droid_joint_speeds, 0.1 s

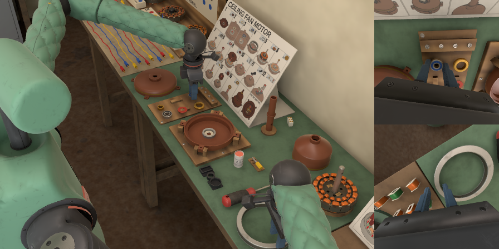R joints 111 68 -106 134 -82 87 -99, 548 -293 56, 0 0 -100, 27 96 0, 31. L joints 118 65 -120 118 98 -80 33, 666 368 26, 0 0 -100, -28 -96 0, 31. Torso joints 444. Camera 59 -757 963, 35 68 -65, 89 -46 -1

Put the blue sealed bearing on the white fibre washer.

[0.00, 0.00, 0.00, 0.00, 0.00, 0.00, 0.00, 0.72, 0.03, -0.12, 0.11, 0.11, 0.06, -0.08, -0.08, 0.76, 0.000]
